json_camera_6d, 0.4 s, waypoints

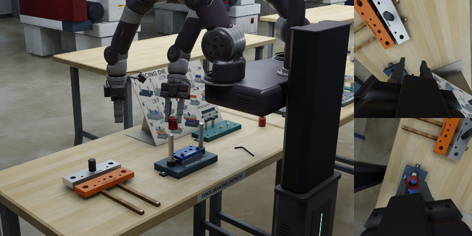R -13 4 1641, -9 100 -5, -97 -7 24, 31. L -205 -4 1685, 0 94 33, -16 -33 93, 42. Base. Camera 736, 0 -94 -33
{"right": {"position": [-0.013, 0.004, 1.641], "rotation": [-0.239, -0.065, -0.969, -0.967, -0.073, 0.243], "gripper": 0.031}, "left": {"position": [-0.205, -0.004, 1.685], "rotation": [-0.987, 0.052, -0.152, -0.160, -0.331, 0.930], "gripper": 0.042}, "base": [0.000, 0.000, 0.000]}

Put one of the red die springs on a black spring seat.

{"right": {"position": [-0.020, 0.016, 1.632], "rotation": [-0.238, -0.072, -0.969, -0.967, -0.076, 0.243], "gripper": 0.000}, "left": {"position": [-0.205, -0.004, 1.685], "rotation": [-0.987, 0.053, -0.151, -0.160, -0.330, 0.930], "gripper": 0.042}, "base": [0.000, 0.000, 0.000]}
